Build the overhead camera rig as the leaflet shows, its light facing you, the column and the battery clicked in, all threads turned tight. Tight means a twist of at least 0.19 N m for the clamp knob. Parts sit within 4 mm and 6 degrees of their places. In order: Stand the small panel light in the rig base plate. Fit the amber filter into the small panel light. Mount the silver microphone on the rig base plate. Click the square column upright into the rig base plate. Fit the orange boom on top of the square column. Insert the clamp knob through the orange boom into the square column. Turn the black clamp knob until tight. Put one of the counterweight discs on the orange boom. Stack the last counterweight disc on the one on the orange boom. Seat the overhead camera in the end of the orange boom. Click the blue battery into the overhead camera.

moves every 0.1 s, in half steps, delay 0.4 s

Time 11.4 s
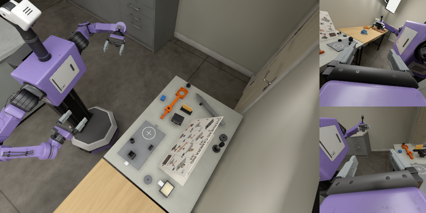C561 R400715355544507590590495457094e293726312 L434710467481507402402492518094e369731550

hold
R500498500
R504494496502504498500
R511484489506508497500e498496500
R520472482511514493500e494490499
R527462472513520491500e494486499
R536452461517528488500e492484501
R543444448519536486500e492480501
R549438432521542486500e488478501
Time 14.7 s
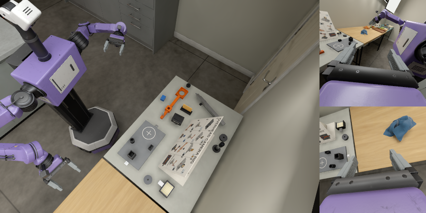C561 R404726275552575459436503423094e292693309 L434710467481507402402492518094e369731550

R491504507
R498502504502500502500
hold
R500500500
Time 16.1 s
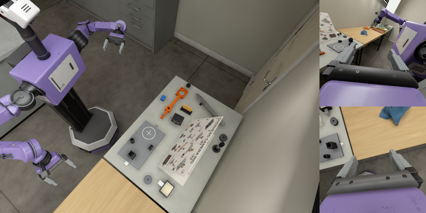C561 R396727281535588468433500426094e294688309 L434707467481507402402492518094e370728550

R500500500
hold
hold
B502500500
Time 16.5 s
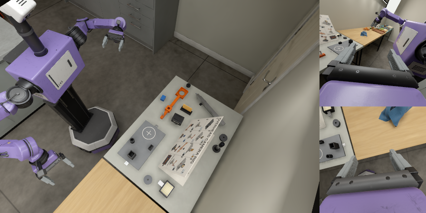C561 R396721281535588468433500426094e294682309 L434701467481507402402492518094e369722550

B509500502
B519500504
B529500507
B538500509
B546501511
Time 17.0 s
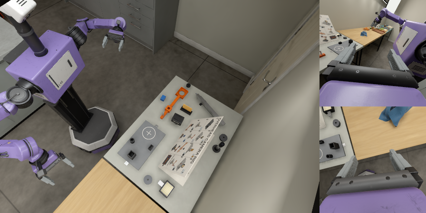C561 R396721281535588468433500426094e294682308 L434701467481507402402493518094e369722550

B553501513
B559501513
B565501512
B568501514
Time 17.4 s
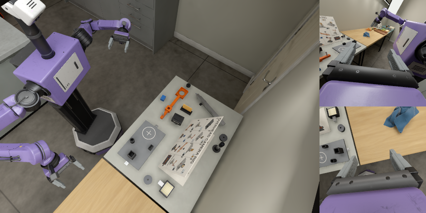C561 R412721277536588469434500425094e306682304 L446701463484507402402493516094e378722546

B570501515
B570501515
B569501515
B566501514
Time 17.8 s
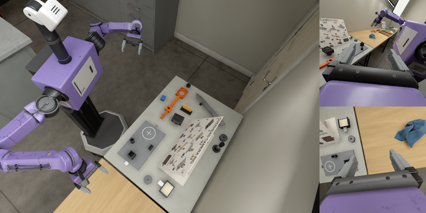C561 R442721271537588471437500422094e335682294 L469701459488507401401493512094e397722538

B562501513
B556501512
B550501511
B542500509
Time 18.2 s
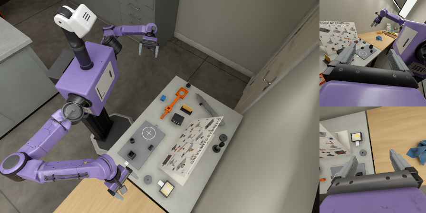C561 R478721265538588472441500419094e369682283 L496701454492507401401492507094e420722530

B534500506
B524500505
B514500504
hold
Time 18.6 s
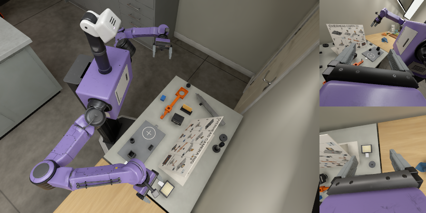C561 R506722262539588474444500417094e398682275 L517701451496507400400492504094e439722525

hold
hold
hold
hold
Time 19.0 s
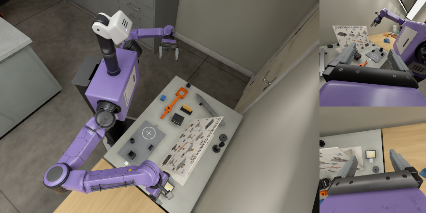C561 R517722260539588474445500417094e411682272 L526701450497507400400492503094e448722522

R507520493507502507500
R506538484513504513500e534524483
R508560477520506522500e548530477
R513574471526506527500
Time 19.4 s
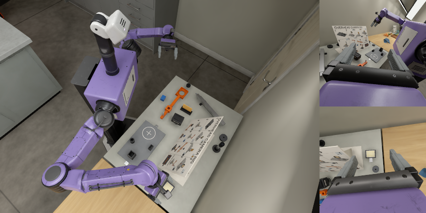C561 R516721261539588474445500416094e411682272 L524701450497507400400493503094e448722522

R515584473529506531500
R516584477529506531500
R513582487527504531500
R511582495527502533500
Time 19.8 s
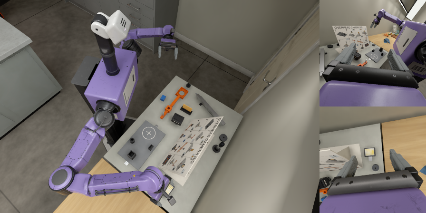C561 R517729258530594481443502418094e416685270 L524701450497507400400493502094e448722522

R510578505527502533500
R511574511525502535500
R512568517525502535500
R512564523525502535500
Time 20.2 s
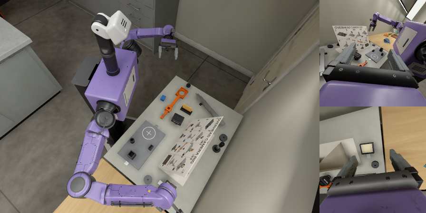C561 R520745254510600499439505421094e429693266 L525701450497507400400492502094e448722522

R511558527523502534500
R513552529521500534500
R515542530519500532500
R515534530517502528500
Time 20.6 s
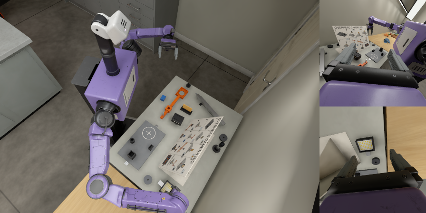C561 R522758256487598517437505422094e445702266 L525701450497507400400492502094e448722522

R512524523512502521500
R507514515507500515500
R503506506503500506500
hold
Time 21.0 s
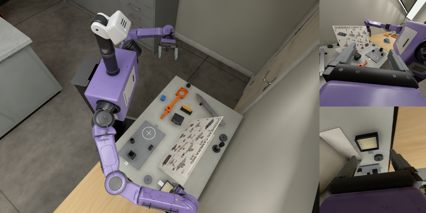C561 R524768262467589530436502423094e461708270 L525701450497507400400492502094e448722522

R500500500
hold
hold
hold
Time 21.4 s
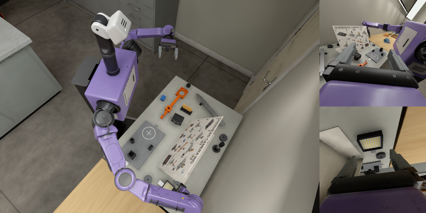C561 R526770264459585534435500424094e470709273 L525701450497507400400492503094e448722522

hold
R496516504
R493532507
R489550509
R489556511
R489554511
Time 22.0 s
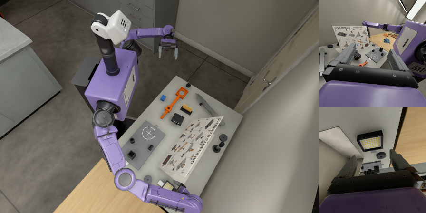C561 R526770264460585534435500424094e470709273 L525701450497507400400492503094e448722522

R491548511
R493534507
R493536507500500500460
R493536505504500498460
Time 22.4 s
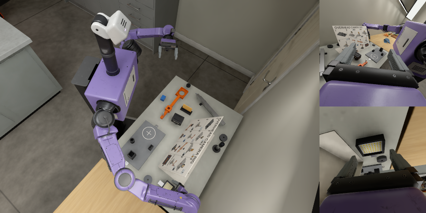C561 R524778266459585534435500424094e469713274 L525701450497507400400492503094e448722522

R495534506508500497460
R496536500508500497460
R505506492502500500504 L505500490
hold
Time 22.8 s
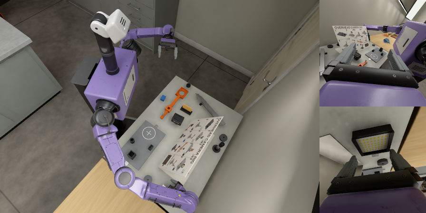C561 R523782267459586531435496424087e469714274 L524701451497507400400493503094e448722522

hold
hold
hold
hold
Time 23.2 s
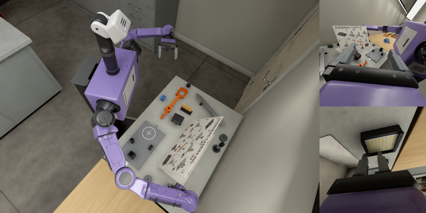C561 R523783268458585531436496424027e469714274 L524701451497507400400492502094e448722522

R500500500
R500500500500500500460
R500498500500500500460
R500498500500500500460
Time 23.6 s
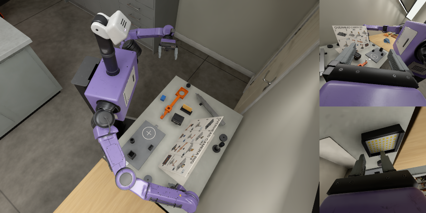C561 R523783267458585531435496424053e469714274 L524701450497507400400492503094e448722522

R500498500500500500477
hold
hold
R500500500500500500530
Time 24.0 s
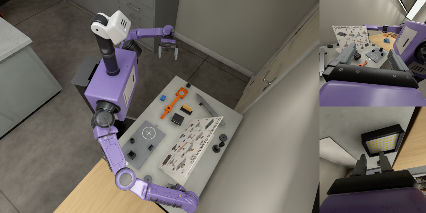C561 R523783267458585531435496424023e469714274 L524701450497507400400492503094e448722522

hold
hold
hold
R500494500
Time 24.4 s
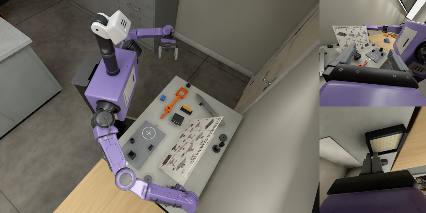C561 R523783267458585531435496424007e469714274 L525701450497507400400492503094e448722522

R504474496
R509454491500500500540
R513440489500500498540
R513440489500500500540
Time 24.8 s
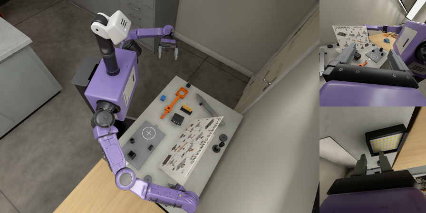C561 R523782267458585531435496424037e469714274 L524701450497507400400492503094e448722522

R509452491500500500516
R507468495
R502484496
hold
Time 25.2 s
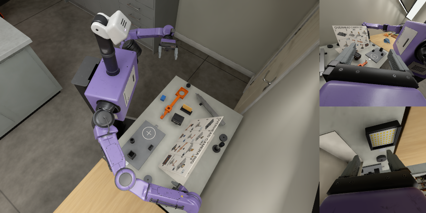C561 R525774265458585531435496424090e470711274 L524701450497507400400492503094e448722522

R500500500
hold
hold
hold
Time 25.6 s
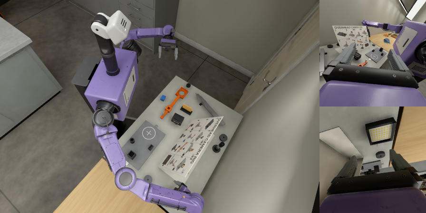C561 R526768264458585531435496424093e471707273 L524701450497507400400492503094e448722522

hold
R491502487502500498500
R484504474
R477506466504500498500
R477506466504500498500
R483504472504500498500
R488502481502500498500
hold
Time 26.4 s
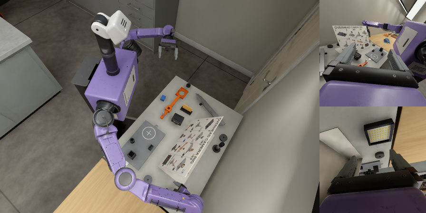C561 R525769262459585532435497424093e470707273 L525701450497507400400492503094e448722522

hold
hold
hold
hold
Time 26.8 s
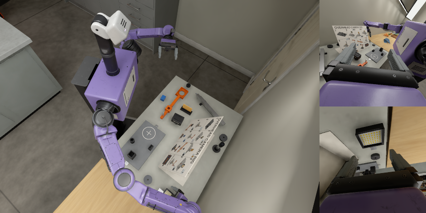C561 R522770257459585534435500424093e469707272 L524701450497507400400492503094e448722522

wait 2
R500518500
R500536500
R500552500
R500558500
R500558500
R500550500
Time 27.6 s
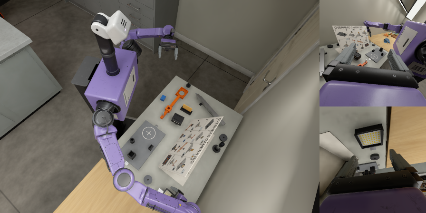C561 R522770256460585534435500424093e469707272 L524701450497507400400492503094e448722522

R502536498
R500524500
R500512500
R500504500
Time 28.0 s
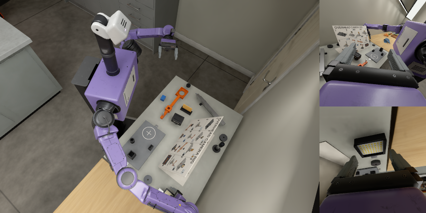C561 R521781257459585534435500424093e472712275 L525701450497507400400492503094e448722522

hold
R500500500500500500460
R500500500500500500460
R500500500500500500460
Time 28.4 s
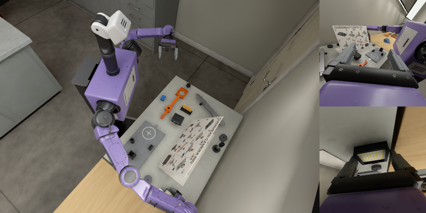C561 R522786257459585534435500424093e474714277 L525701450497507400400492503094e448722522

R500500500500500500490
R500500500500500500490
R500500500500500500490
hold
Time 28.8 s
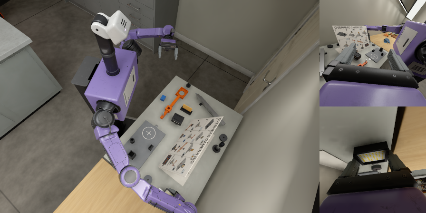C561 R522786257460585534435500424079e474714277 L524701450497507400400492503094e448722522

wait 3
R498476500
R498452502500500498500
R488424517501498494500
R472414536501496488500e406468457
R454420558502496480500
R443432573500494474500
R438442584501494470500
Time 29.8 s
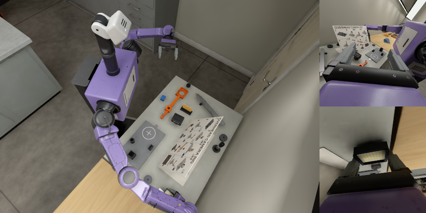C561 R522784256460585534435500424079e472712275 L525701450497507400400492503094e448722522

R441444589501494470500
R451440594503494468500
R465436597501494468500
R481430597501494466500
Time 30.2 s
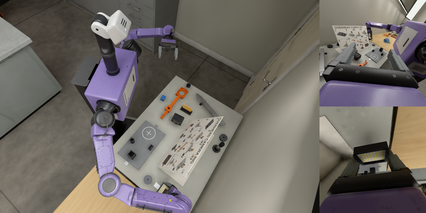C561 R515768265469589532438507422079e451706267 L524701450497507400400492503094e448722522

R495426596499496466500
R511420593499498464500
R525418591499498464500
R540416584499498466500
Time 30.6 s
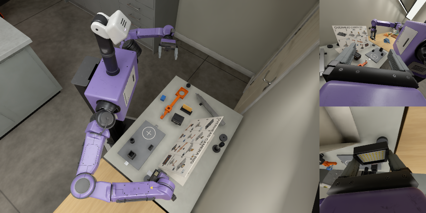C561 R505758282487594531444519419079e429694266 L524701450497507400400492503094e448722522

R553418575497496470500
R568418565495494473500
R579418554492490479500
R589420541492488483500
